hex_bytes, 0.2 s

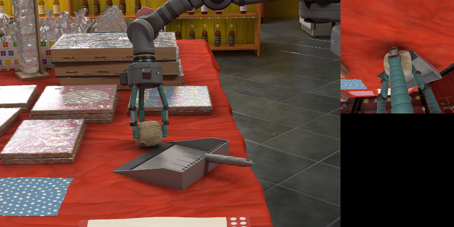R -71 550 1515, 4 92 -38, 66 26 71, 81. Camera 589, 0 31 95, 100 1 0

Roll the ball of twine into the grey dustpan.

6D77528767CC7B480D5E0
